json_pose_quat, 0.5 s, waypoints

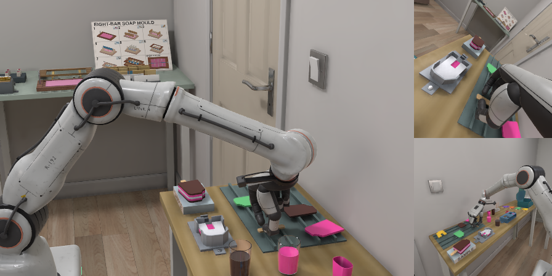R 646 -9 891, 8 2 -100, -3 100 2, 4, tips 25 48 155, 25 85 157, 9 62 105, -14 57 94, -30 56 85. Base. Camera 247 -1126 1538, 21 92 -33, 98 -22 0
{"arm": {"position": [0.646, -0.009, 0.891], "rotation": [0.040, -0.017, 0.999, 0.008], "gripper": 0.004, "thumb": [0.025, 0.048, 0.155], "index": [0.025, 0.085, 0.157], "middle": [0.009, 0.062, 0.105], "ring": [-0.014, 0.057, 0.094], "little": [-0.030, 0.056, 0.085]}, "base": [0.000, 0.000, 0.000]}

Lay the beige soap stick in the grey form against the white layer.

{"arm": {"position": [0.646, -0.009, 0.885], "rotation": [0.041, -0.016, 0.999, 0.009], "gripper": 0.000, "thumb": [0.024, 0.053, 0.154], "index": [0.027, 0.078, 0.157], "little": [-0.030, 0.055, 0.085]}}
